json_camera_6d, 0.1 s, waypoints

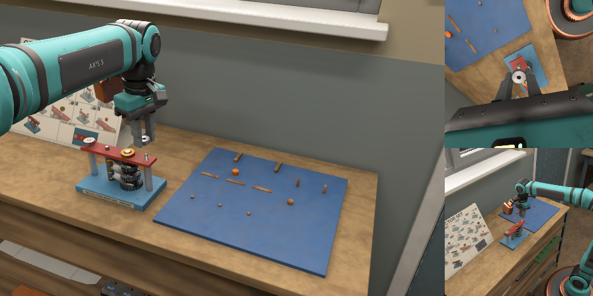R -181 -22 886, -3 85 52, -60 40 -69, 27. Base. Camera 619, 3 -85 -52
{"arm": {"position": [-0.181, -0.022, 0.886], "rotation": [0.801, 0.331, -0.498, -0.598, 0.404, -0.693], "gripper": 0.027}, "base": [0.000, 0.000, 0.000]}

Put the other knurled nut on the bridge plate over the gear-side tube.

{"arm": {"position": [-0.179, 0.000, 0.898], "rotation": [0.801, 0.331, -0.498, -0.598, 0.404, -0.693], "gripper": 0.019}, "base": [0.001, 0.000, 0.000]}
